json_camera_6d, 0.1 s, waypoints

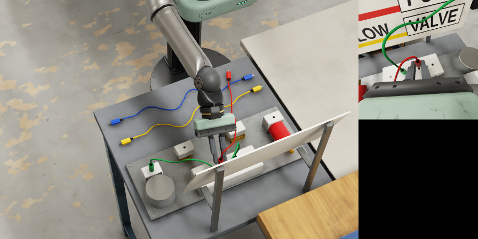R 115 110 1685, 16 98 14, -98 18 -11, 14. Camera 1566, 0 -56 -83
{"arm": {"position": [0.115, 0.110, 1.685], "rotation": [0.138, 0.121, -0.983, -0.977, 0.180, -0.114], "gripper": 0.014}}

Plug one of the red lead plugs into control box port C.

{"arm": {"position": [0.115, 0.112, 1.690], "rotation": [0.142, 0.124, -0.982, -0.977, 0.178, -0.119], "gripper": 0.000}}
